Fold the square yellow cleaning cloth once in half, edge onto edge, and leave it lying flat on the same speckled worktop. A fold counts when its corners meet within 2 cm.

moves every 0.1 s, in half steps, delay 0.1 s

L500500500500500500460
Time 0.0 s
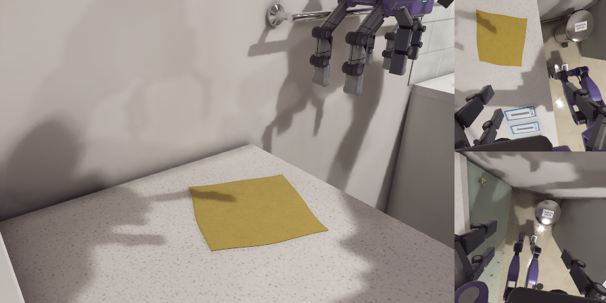C526 R594553477500600500581500559128e674503499 L548539389500600500581500559128e563510312

L483506502500502500460
L459516505500506500460e488512514
L432528508500510500500e482520519
L412536509500512500500e480520523
L402544510500512500460e480514529
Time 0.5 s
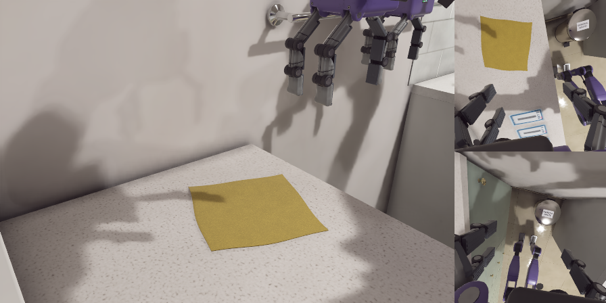C526 R594553477500600500581500559128e674503499 L537543390501600500584499554116e561512315

L400548512501514501460e481510530
L405552511501514501468e483504532
L407556511501514501500e483502534
L409562509501514501500e482504537
L412568509500514503500
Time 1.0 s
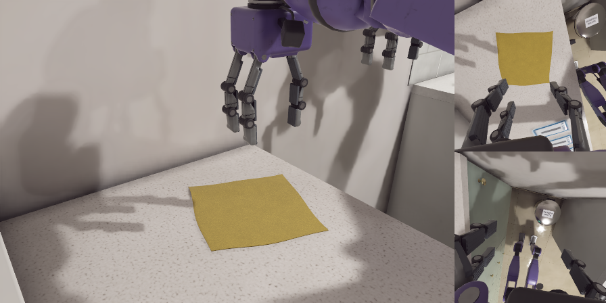C526 R594552477500600500581500559128e674503499 L511557394503600500590497543074e556515324

L420576510500514503500
L427582509501514501500
L439586507501514501500e491502541
L456586505501512501500
L471574504503510503500
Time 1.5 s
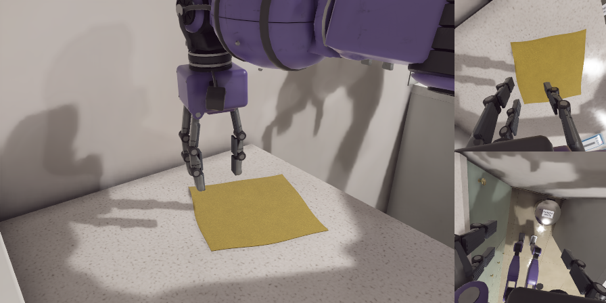C526 R594552477500600500581500559128e674503499 L492579396503600500595497531058e551516337

L487564501501508501500
L494540500
L499516501
hold
hold
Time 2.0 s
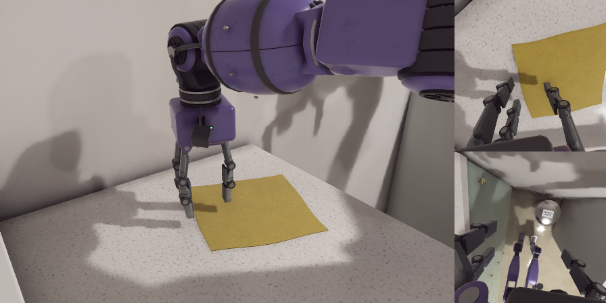C526 R594553477500600500581500559128e674503499 L489590397503600501596497526058e550517341

L500500500
L500504500
L500508500
L501510499
L503512500500502500500
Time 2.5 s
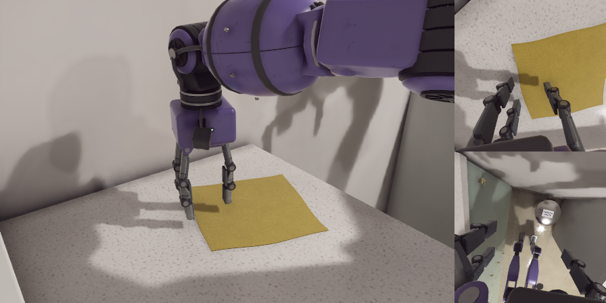C526 R594553477500600500581500559128e674503499 L489591396503600501596497526058e550518341

L503512500
L500510500
L500510500
L500512500
L500512500
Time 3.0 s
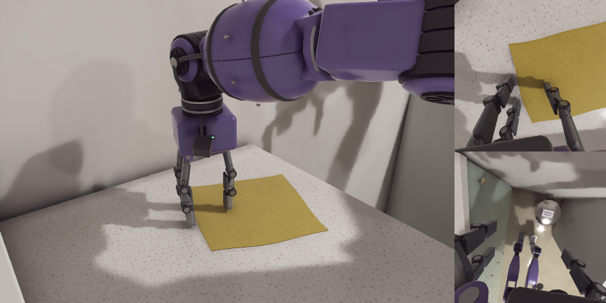C526 R594553477500600500581500559128e674503499 L489594396503600501597497525058e550518341

L500512500e501494504
L500512500
L500500500e500504497
hold
hold
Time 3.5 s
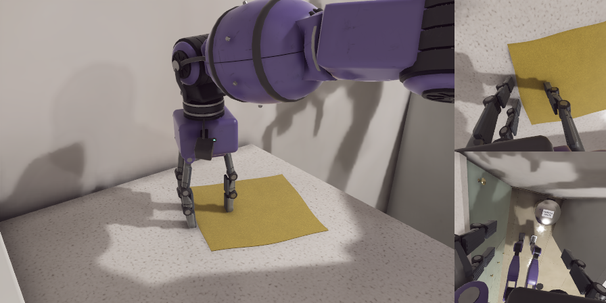C526 R594553477500600500581500559128e674503499 L489595397502600501597498525058e550518342

hold
hold
hold
L507502502500500500460
L514502504500500500460
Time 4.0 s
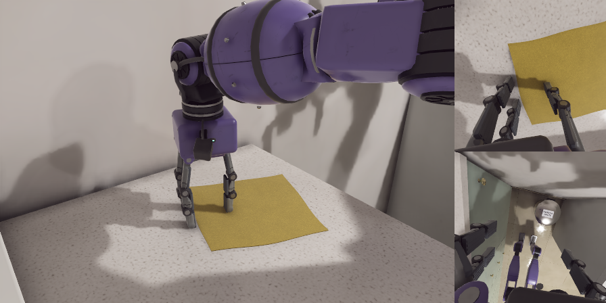C526 R594553477500600500581500559128e674503499 L490595397503600501597497526058e550518341

L518502505500500500460
L518504505
L518504505
L518506505501500499490
L508506503501500499490
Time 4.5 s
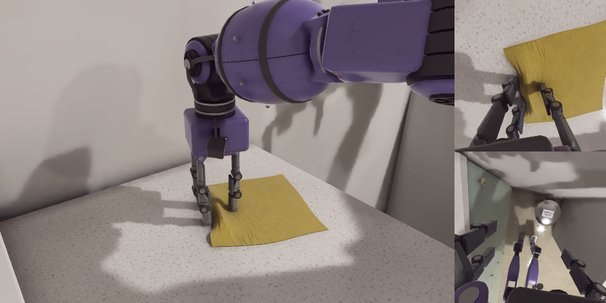C526 R594552477500600500581500559128e674503499 L494595398502600501597498526040e551518338

L503506500500500500490
L501506501500500500490
L500506500501500499490
L500506500501500499490
L500508500499500499490
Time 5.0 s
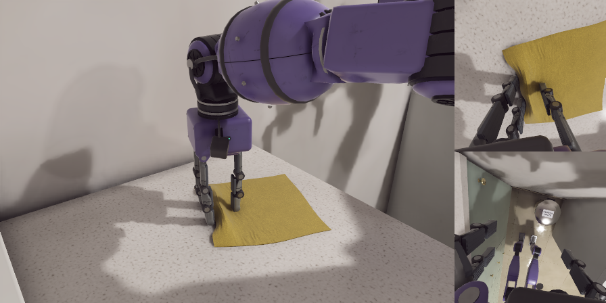C526 R594553477500600500581500559128e674503499 L495595398502600501597498526036e551518338

L501508501500500500490
L500506500500500500490
L500506500500500500490
L497506500500500500490
L499506499500500500490
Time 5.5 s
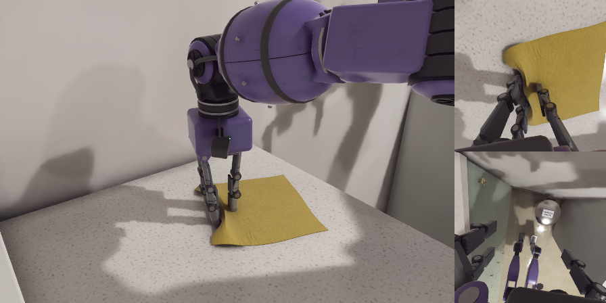C526 R594553477500600500581500559128e674503499 L495595398503600501597497525023e551518338

L499506499500500500490
hold
hold
L496502498498500504495
L496500498498500507500
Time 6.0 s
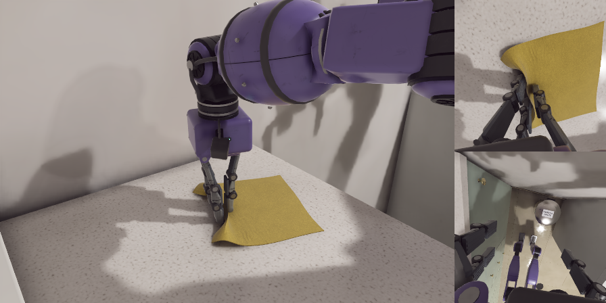C526 R594553477500600500581500559128e674503499 L495596398503600501597497525008e551518338

L499498501
L500492500
L503486500
L503482500
L504474502497500505500
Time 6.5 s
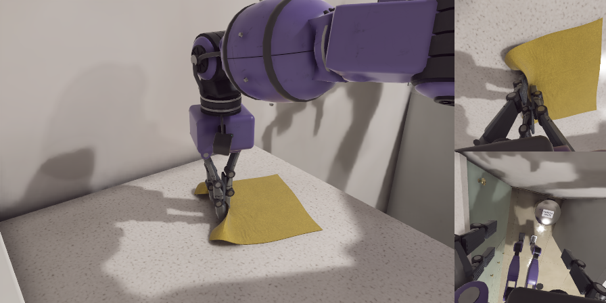C526 R594553477500600500581500559128e674503499 L495594398500600500597500525002e551517336

L510468502495498512500
L519464507495500518500
L526464508493500522500
L536468510493500525500
L538474512493500525500
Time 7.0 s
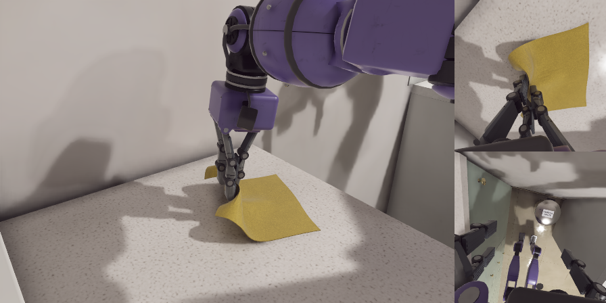C526 R594553477500600500581500559128e674503499 L500585399484599496595516526001e553517331

L525486507495500515500
hold
hold
hold
hold
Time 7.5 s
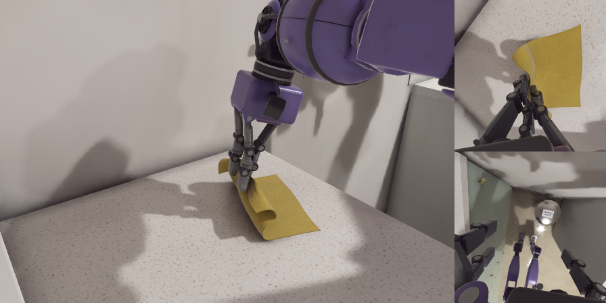C526 R594553477500600500581500559128e674503499 L504582400475597493593526525001e554517327

hold
hold
hold
hold
hold
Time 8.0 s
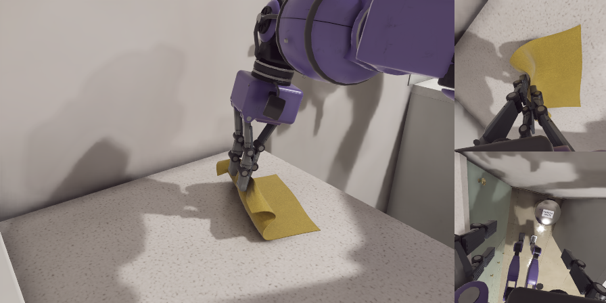C526 R594553477500600500581500559128e674503499 L504582400475597493593526525001e554517327

hold
L515500508495500512500
L529502514492500524500
L540510518491502529500
L540518515493500528500
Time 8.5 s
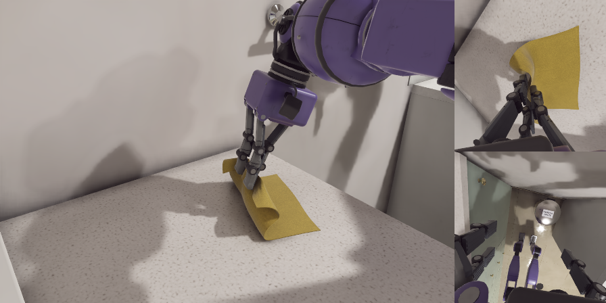C526 R594553477500600500581500559128e674503499 L508582402464593490590537524001e554517328

L539526513493500525500
L538532512493500522500
L535536512495500518500
L528534510497500511500
L515522505498500507500
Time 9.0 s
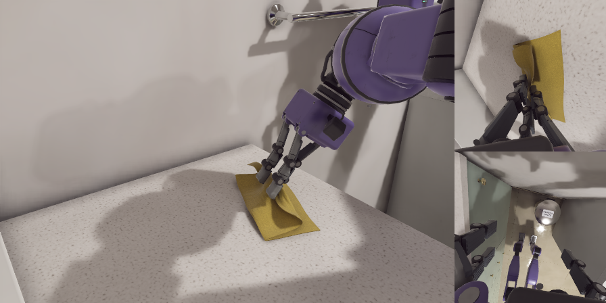C526 R594553477500600500581500559128e674503499 L519590406445582486579557521001e552516333

hold
hold
hold
hold
L497496500504500486539
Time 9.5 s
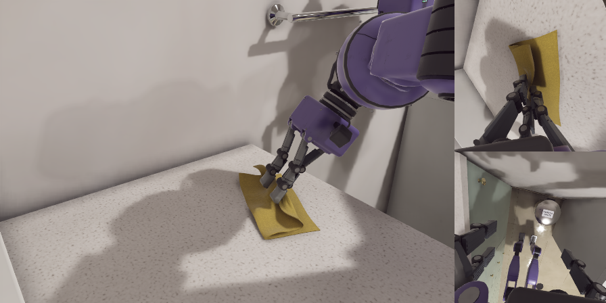C526 R594553477500600500581500559128e674503499 L520592406443581485578559521001e552516335

L497490500507500472500
L499490499510500467500
L503494500510500467500
L507498502510500464500
L512500505510500464500
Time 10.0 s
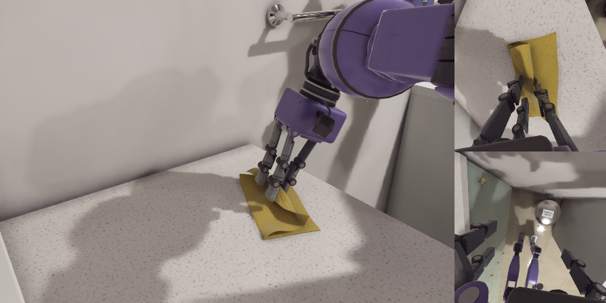C526 R594553477500600500581500559128e674503499 L520591406466594491591535524031e553517330

L519500507510500467500
L525502507509500468500
L529502509509500471500
L535502512508500476500
L539500511507500481500
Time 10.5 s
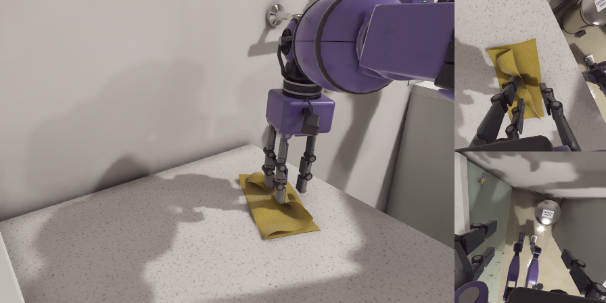C526 R594553477500600500581500559128e674503499 L527591408496600499597504526040e553517329

L542498511504500483500
L542494511504500486500
L539488511503500489500
L539472508503500489500
L542454502503500489500
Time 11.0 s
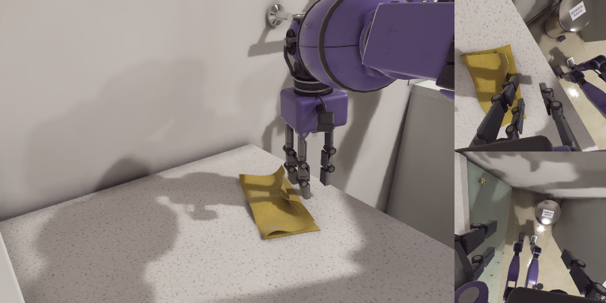C526 R594553477500600500581500559128e674503499 L538589410510599503596490526040e554517328

L544440495
L544434490
L539442486
L530456489
L517476492
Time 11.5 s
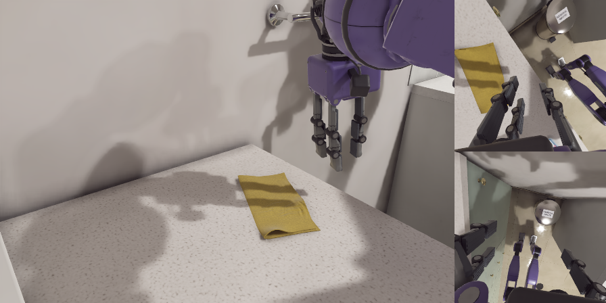C526 R594553477500600500581500559128e674503499 L549573408513599504596486525040e555518323

hold
hold
hold
hold
hold
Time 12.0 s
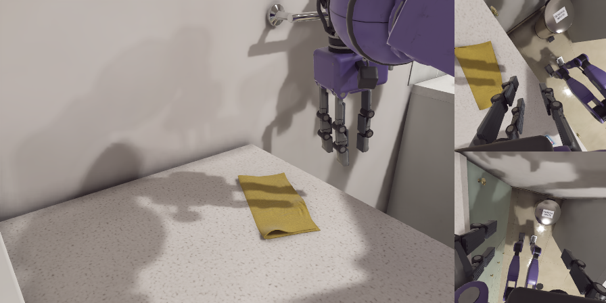C526 R594553477500600500581500559128e674503499 L550571407513599504596486525040e556518322

hold
hold
hold
hold
hold
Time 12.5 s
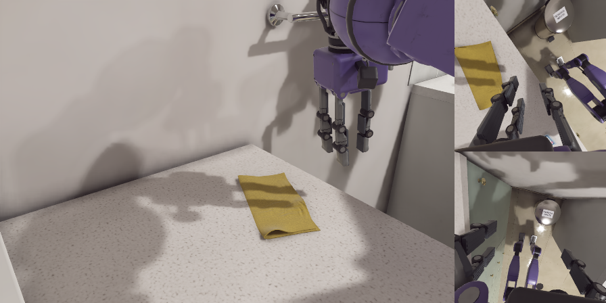C526 R594553477500600500581500559128e674503499 L550571407513599504596486525040e556518322

hold
hold
hold
hold
hold
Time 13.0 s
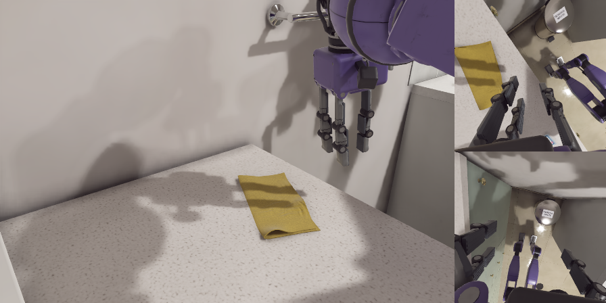C526 R594553477500600500581500559128e674503499 L550571407513599504596486525040e556518322

done
